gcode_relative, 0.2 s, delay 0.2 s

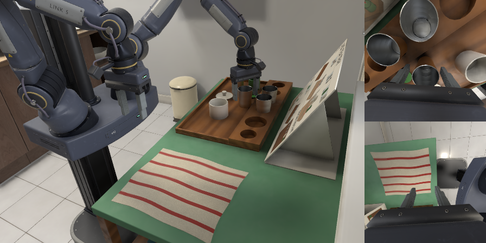R 381 -147 219, 0 0 -100, -100 -8 0, 49. L 476 361 57, 0 0 -100, -58 -82 0, 80. Base. Camera 889 -600 571, -53 68 -51, 82 56 -10

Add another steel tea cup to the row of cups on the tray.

T2 G91 G1 X0.2 Y0.3 Z-0.4 A0.0 B0.1 C-0.2 S39.8
